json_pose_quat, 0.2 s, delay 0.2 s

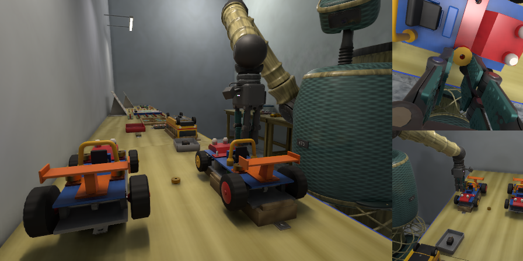R 499 138 120, 1 0 -100, 11 -99 0, 22. Camera 758 681 246, -21 -96 -18, -98 21 0
{"arm": {"position": [0.499, 0.138, 0.120], "rotation": [0.002, 0.998, 0.056, 0.003], "gripper": 0.022}}

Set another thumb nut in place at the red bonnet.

{"arm": {"position": [0.494, 0.137, 0.113], "gripper": 0.011}}
